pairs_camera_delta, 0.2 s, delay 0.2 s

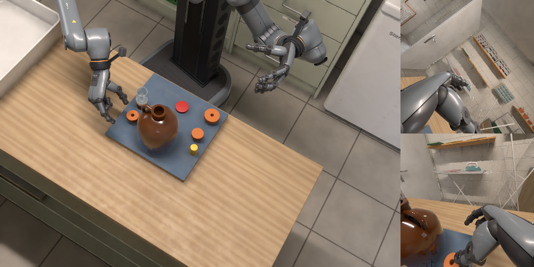R -259 -72 1576, 47 66 59, -52 75 -42, 42, tips 17 7 124, 27 86 125, 6 44 75, -13 40 67. L 150 -187 1365, -96 10 -26, -21 -87 44, 96, tips 17 13 122, 29 -106 124, 6 -107 125, -18 -107 121. Camera 1476, 10 -47 -88

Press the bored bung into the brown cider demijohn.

R: position x=+3 y=-10 z=+18 rotation rx=+3.0 ry=-9.6 rz=-11.9 grip=+1 thumb thumb_x=+0 thumb_y=+0 thumb_z=+0 index index_x=+1 index_y=+0 index_z=+0 middle middle_x=+0 middle_y=+0 middle_z=+0 ring ring_x=+0 ring_y=+1 ring_z=+0 | L: position x=+0 y=+0 z=+0
